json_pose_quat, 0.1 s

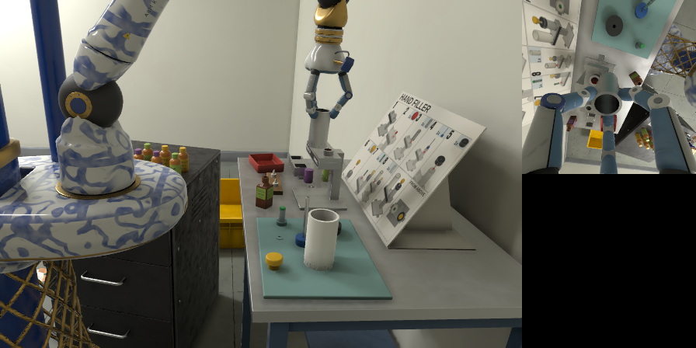R 527 109 1046, -1 1 -100, -96 27 1, 37, tips 0 -29 146, 21 12 145, -24 12 146. Base. Camera 296 -801 1234, 11 93 -35, 99 -9 5
{"arm": {"position": [0.527, 0.109, 1.046], "rotation": [0.002, 0.605, -0.796, -0.008], "gripper": 0.037, "thumb": [0.000, -0.029, 0.146], "index": [0.021, 0.012, 0.145], "middle": [-0.024, 0.012, 0.146]}, "base": [0.000, 0.000, 0.000]}

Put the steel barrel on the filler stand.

{"arm": {"position": [0.546, 0.118, 1.045], "rotation": [0.011, 0.605, -0.796, -0.009], "gripper": 0.022, "thumb": [0.000, -0.008, 0.137], "index": [0.003, 0.000, 0.135], "middle": [0.000, -0.007, 0.130]}}
